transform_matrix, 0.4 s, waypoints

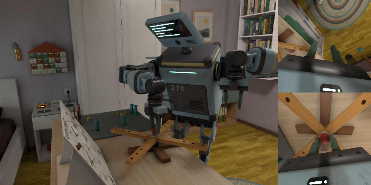R 547 21 100, 1 -2 -100, 42 91 -1, 32. L 377 322 213, 1 0 -100, -10 99 0, 44. Base. Camera 1341 469 482, -81 -54 -22, -55 84 -3
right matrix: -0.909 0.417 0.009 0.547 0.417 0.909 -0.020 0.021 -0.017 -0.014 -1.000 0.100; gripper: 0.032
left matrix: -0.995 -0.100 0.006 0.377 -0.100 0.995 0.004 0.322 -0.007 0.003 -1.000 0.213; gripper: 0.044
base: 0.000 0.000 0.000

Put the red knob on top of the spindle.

right matrix: -0.226 0.974 0.008 0.547 0.974 0.226 -0.031 0.021 -0.032 0.001 -0.999 0.096; gripper: 0.023
left matrix: -0.995 -0.101 0.006 0.377 -0.101 0.995 0.003 0.323 -0.006 0.002 -1.000 0.214
